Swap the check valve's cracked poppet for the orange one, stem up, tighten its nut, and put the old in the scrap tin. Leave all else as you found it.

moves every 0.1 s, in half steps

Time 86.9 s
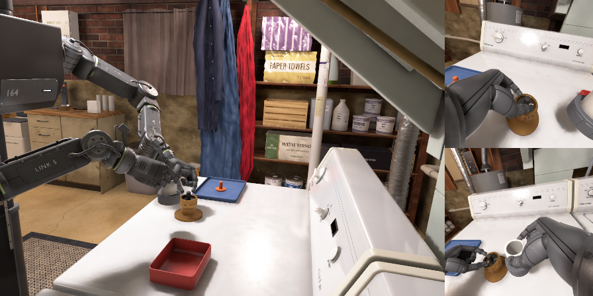C513 R471564441533564569590500456023t512515604i512562605m505538552r492535547l482535543e375554378 L481582468521568430404499471011t512478605i513444606m505463563r492466555l482467550e426520556

L504510476t500494500i500506500
L501504487t500494500i500506500
L498502494t500495500i501506500
Lt500495500i501506500
Lt501496498i501505498m500500499
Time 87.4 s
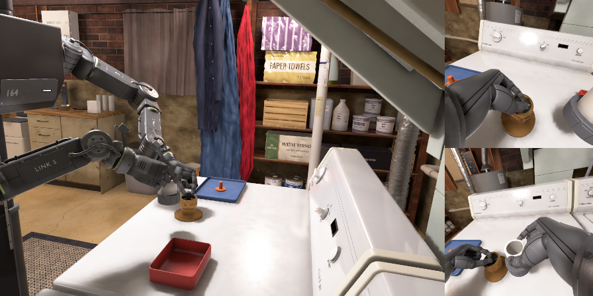C513 R471564441533564569590500456023t512515604i512562605m505538552r492535547l482535543e375554378 L482582466521568430404500471003t512472605i513450607m505463563r492466555l482467550e427522553

L499502498t501492497i501509496m500500497r500500498l500500498
Lt501491497i501510496l501500498
Lt501490497m500500497r500500497
L497494499m500500497l501500498
L497482499r500500498
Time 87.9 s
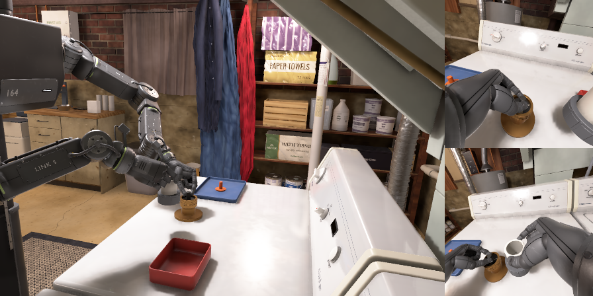C513 R471564441533564569590500456023t512515604i512562605m505538552r492535547l482535543e375554378 L482582466521568430404499471002t513472604i513451605m506463559r492466553l483467548e427522553

L502468499m500500497r500500498l500500498
L511456498500502500500
L536460494500506500500m500500497r500500498l500500498
L572476487500512500500
L603496483500518500500m500500498r500500498l500500498
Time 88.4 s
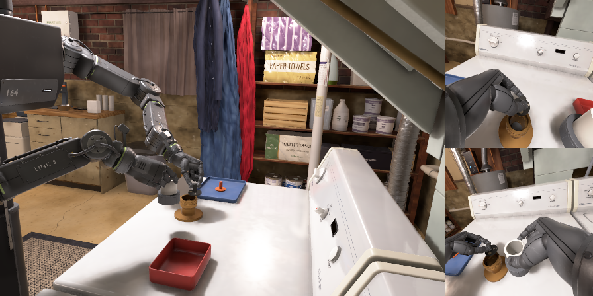C513 R471564441533564569590500456023t512515604i512562605m505538552r492535547l482535543e375554378 L489576465518568429403499475002t513472604i513451605m506463555r492467550l482467545e430518553

L618510478499520498500
L607526482499518498500m500499498r499499498l500499499
L579550486499514498500
L545570493e511532443
L518582495
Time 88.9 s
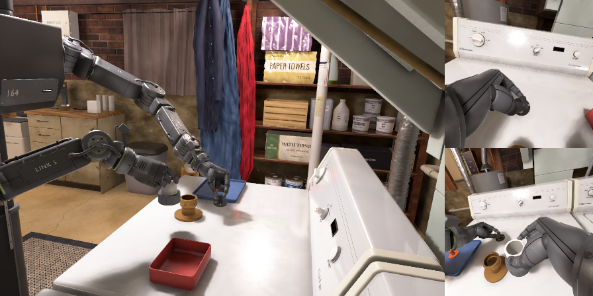C513 R471564441533564569590500456023t512515604i512562605m505538552r492535547l482535543e375554378 L507583461510567427401499486003t513472604i513451605m506462553r491466548l482466544e436519542

L504578500502500499500
L497564499r500499499l500499499
L496546500t501495499i501505499r500499500
Lt499500500i500501500r500501500l500501500
L497512499t500501500i500499500r500501500l500501501
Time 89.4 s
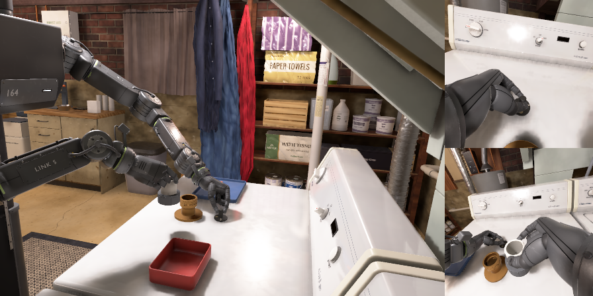C513 R471564441533564569590500456023t512515604i512562605m505538552r492535547l482535543e375554378 L507594461510568427401500486004t512473605i513450606m506462553r491466548l482466543e433528536

L497506499t500502500i500499500
Li500498500
Lt500503500i499497500
Lt500506500i499493500m500502503r500500502l501500501
Lt500505500m500501503r500499504l500500503
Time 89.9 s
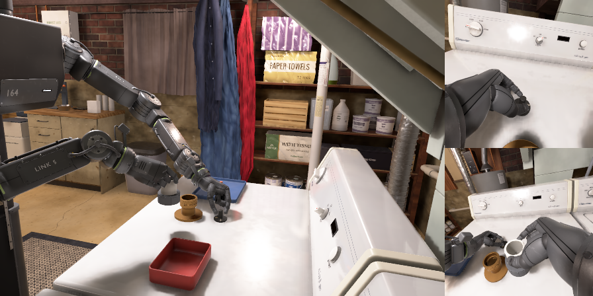C513 R471564441533564569590500456023t512515604i512562605m505538552r492535547l482535543e375554378 L507594461510568427401500486009t512476605i513446606m506462553r492466548l482466544e433528535

Lm500500505r500500504
Lm500500503l501502503
L498498504m500502504r500500502l501501503
L495488522i500501499m500501504r500500502
L492476548500498500500m500501503l500500502
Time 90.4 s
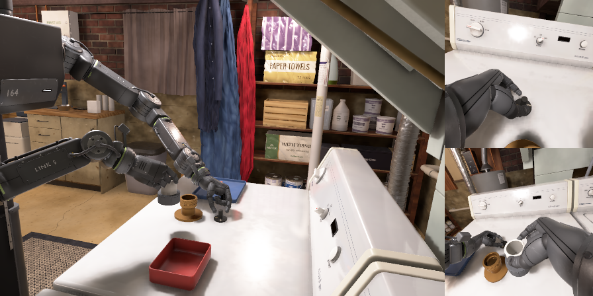C513 R471564441533564569590500456023t512515604i512562605m505538552r492535547l482535543e375554378 L507594462510568427401500485013t512479605i512442606m506464560r492466553l482467549e433528536

L486474582497494499500r500500502
L483480612497486499500t500499500m499499501l500500501
L481488630497482499500
L482492637497478499500t500498500m500499501r500500501e446486586
L482494637496478498500t501500500e440488581
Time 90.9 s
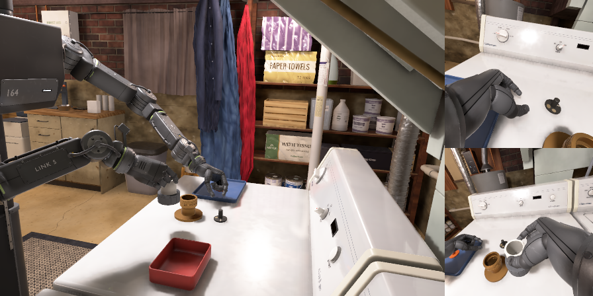C513 R471564441533564569590500456023t512515604i512562605m505538552r492535547l482535543e375554378 L504589486518567428403500475012t512478605i512442605m505464561r492466555l482467550e425525552

L482496637494478499500e434494572
L482496637494478499500
L480496638496478498500t500499500i500499500
L480496638496478498500i500501500
L482496632496478498500
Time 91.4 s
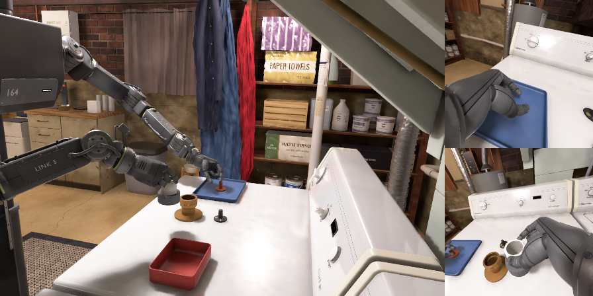C513 R471564441533564569590500456023t512515604i512562605m505538552r492535547l482535543e375554378 L501588514530565430408500461012t513478605i512442605m506464562r492466555l482467550e411524566

L484496614497480499500
L487498588497484499500
L492500555t500501500
L494500528
L496500509
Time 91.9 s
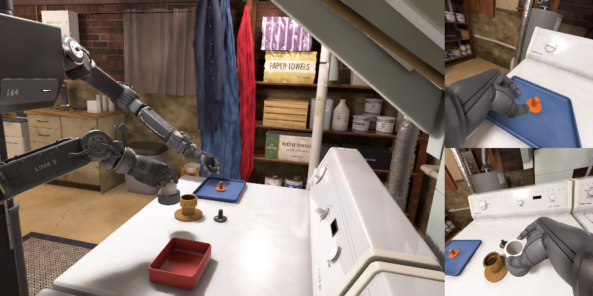C513 R471564441533564569590500456023t512515604i512562605m505538552r492535547l482535543e375554378 L500587528536563431412499453012t513478605i512443605m506464562r492466555l482467550e404523571

Rt503520496r500501499
L497502499
hold
hold
hold
L508510486502500499500
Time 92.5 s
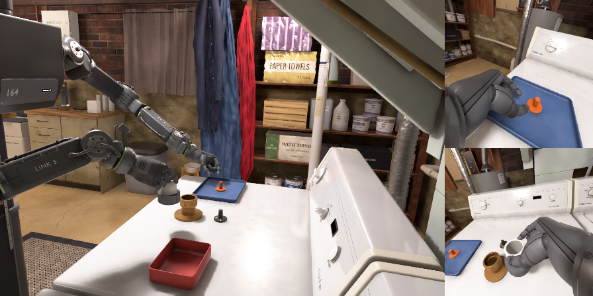C513 R471564441533565569590500456022t513515605i512563605m505538552r492536547l482535543e375554378 L500588529536563432412499453012t513478605i512443605m506464562r492466555l482467550e403523571

L518522472
L527530460
Rt501519495 L529530456
L524524459502498499500
L518516465t500497500i500502500
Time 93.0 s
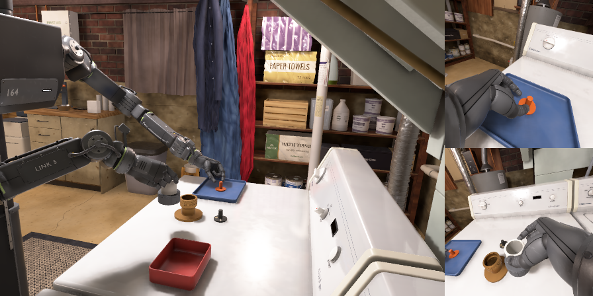C513 R471564441533565569590500456022t513515604i512563605m505538552r492536547l482535543e375554378 L505592522536564432412500453012t513478605i512443605m506464562r492466555l482467550e408529565

L510508475t500495500i501504500
Lt500495500
L500502493t499495500i500504500
Lt500495500i500504500
Lt500495500i500504500
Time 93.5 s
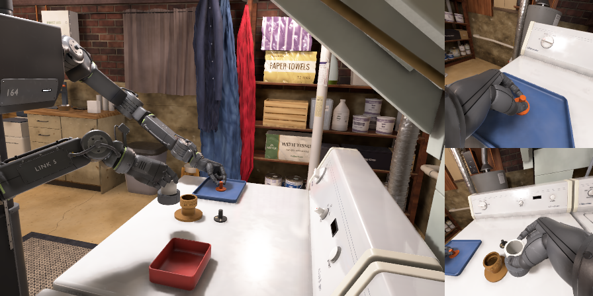C513 R471564441533564569590500456022t513515604i512563605m505538552r492536547l482535543e375554378 L506593519537564432412500452003t513472605i513448605m506463562r492466555l482467550e410530562

Lt500498500
Lt500496498i500504498
Lt501491497i502508497m500500498r500500497l501500498
L496488498m500500497
L497464495t501491497i501508498
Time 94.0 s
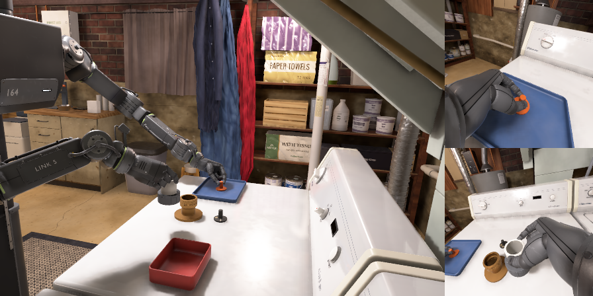C513 R471564441533565569590500456022t513515604i512563605m505538552r492536547l482535543e375554378 L506593519537564433412500452001t513470604i514449605m506463560r492466553l483467548e410530563

L489444479500504500500m500500497r500500498l501500498
L477438453500506500500r500500498
L463444422500510500500m500500497r500500498l500500498
L450454399500512500500
Rt500519496 L445460383500516500500m500500497r500500498l500500498
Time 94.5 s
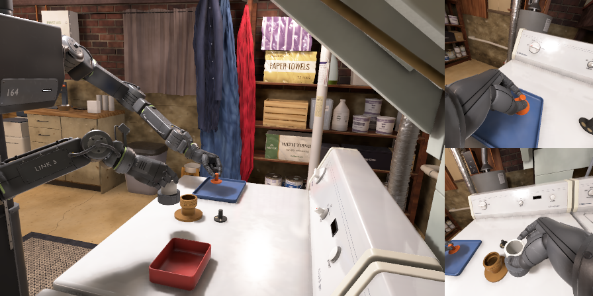C513 R471564441533564569590500456022t513515604i512563605m505538552r492536547l482535543e375554378 L501581507534564431410501456001t513470604i513449605m506463556r492466551l482467546e411523567

L444464377500516500500
L443468375500516500500
L443474375500514500500m500499498r500499498l500499499
L441484376e522524467
L442494374498508501500e523534455
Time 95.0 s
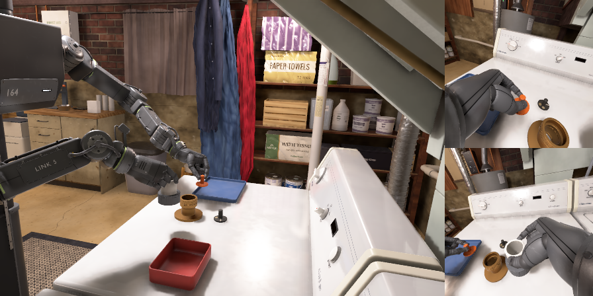C513 R471564441533565569590500456022t511515604i512563605m505538552r492536547l482535543e375554378 L489576482528564429407501465001t513470604i513449605m506462553r492465548l482466544e413525564

L446500385e521538451
L455506403e515538453
L467506433e510528463
L480504461t501493498r499499499l500499499e505516478
L489502483e504506491
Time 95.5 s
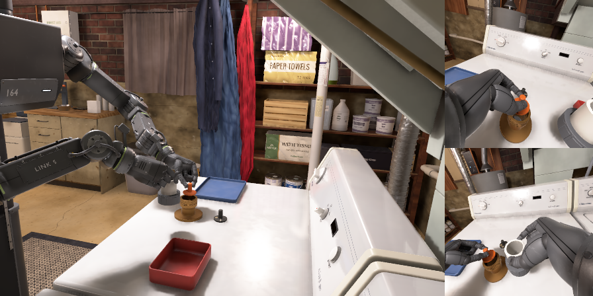C513 R471564441533564569590500456022t511515604i512563605m505538552r492536547l482535543e375554378 L482576466526564428406500466002t513470604i513449605m506462553r491465548l482466543e416532555

Le502500496
hold
Rt503519496
L497502499
L497502499
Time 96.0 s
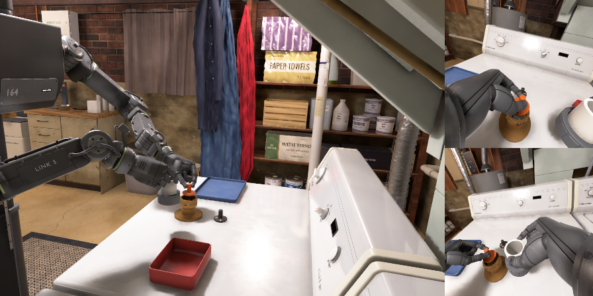C513 R471564441533564569590500456022t512515604i512563605m505538552r492536547l482535543e375554378 L482576466526564428406500466002t513470604i513449605m506462553r491465547l482465543e416533555

hold
hold
L496506500501500494500
L492512503504500491500
L492518503
L494522502501500494500
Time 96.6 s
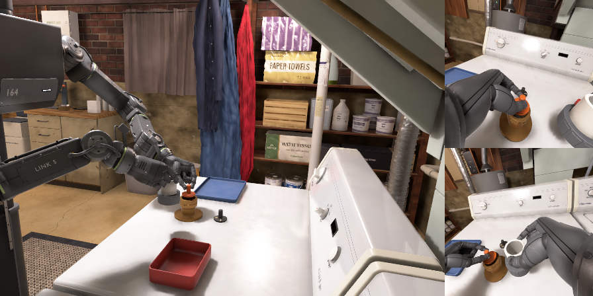C513 R471564441533564569590500456022t512515604i512563605m505538552r492536547l482535543e375554378 L482577466528564428406503466002t513470604i513449605m506462553r491465547l482465543e415534554

L497524499
L499524498
L499522498
L498520501
L498516501
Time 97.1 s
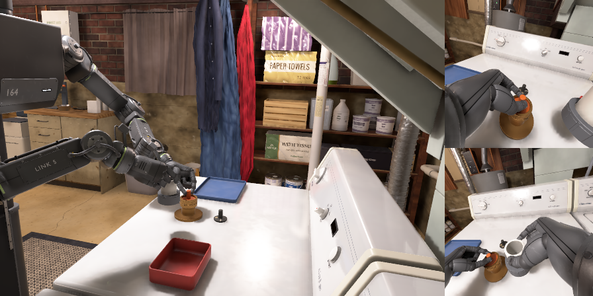C513 R471564441533564569590500456022t512515604i512563605m505538552r492536547l482535543e375554378 L482582466529564428406504466002t513470604i513449605m506462553r491465547l482465543e413536553

hold
hold
L497502499
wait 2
Lt500496499i501505499
Lt501500500i500501500
Lt500501500i500499500
Lt500502500i500498500
Lt500502500i500498500
Lt500503500i500497500
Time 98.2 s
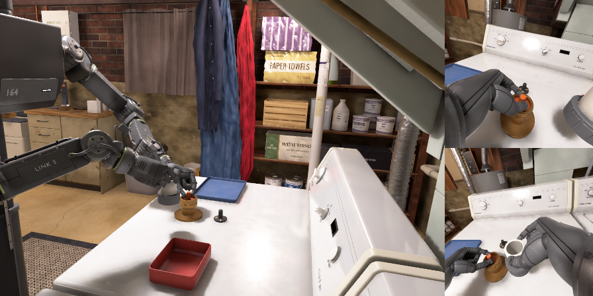C513 R471564441533564569590500456022t512515604i512563605m505538552r492536547l482535543e375554378 L482583466529564428406504466006t513473604i513446606m506462553r491465547l482465543e413537553

Lt500504500m500500502r500500501l500500501
Lt500504500m500501505r500500503l500501503
Lm500500505r500501503
Lm500500503r500501505l501501504
L494496506t500501500i500499500m499500502l501501503
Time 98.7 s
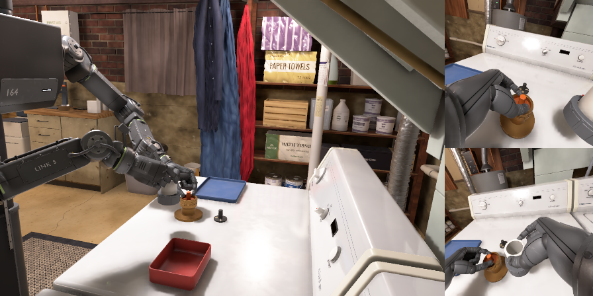C513 R471564441533564569590500456022t512515604i512563605m505538552r492536547l482535543e375554378 L482583466529564428406504466011t513477604i513444606m506463558r491466551l482467546e413537553

L489486521r500501504l501501503
L484474538t500505500i500495500m500500502e497464544
L479460560504502502500t500509500i500492500m500500502r500500502e494446563
L478452573505504504500t500505500i500496500m500500502l500500501e492430574
L477450580507508507500t500507500i500494500m500501503
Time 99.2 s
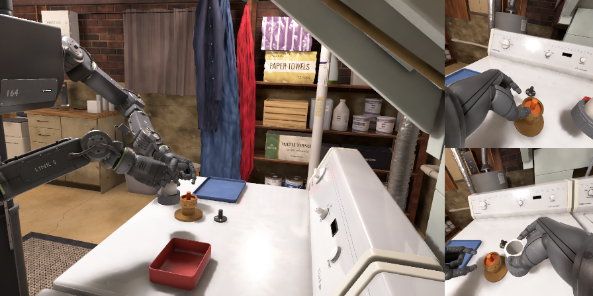C513 R471564441533564569590500456022t512515604i512563605m505538552r492536547l482535543e375554378 L479576476527565429406504467021t513484604i513438606m505463561r491466555l482468550e412530561

L480454574505508508500t500503500i500497500
L485462559504508507500t500508500i500492500m500500501
L488474541503504505500t500511500i500489500
L493486523t500515500i500486500
Lt500511500
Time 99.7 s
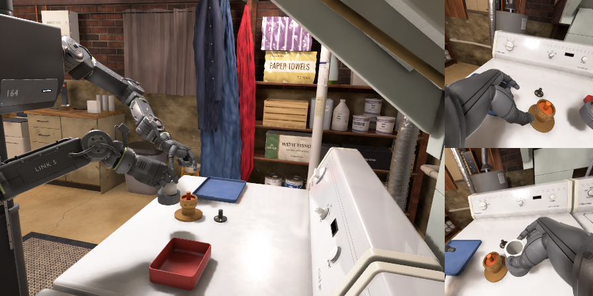C513 R471564441533564569590500456022t512515604i512563605m505538552r492536547l482535543e375554378 L476570486522568430404501471043t513499605i513422606m505463562r491466555l482468550e409518571

hold
L498500501
hold
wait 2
R510498524
R523496552
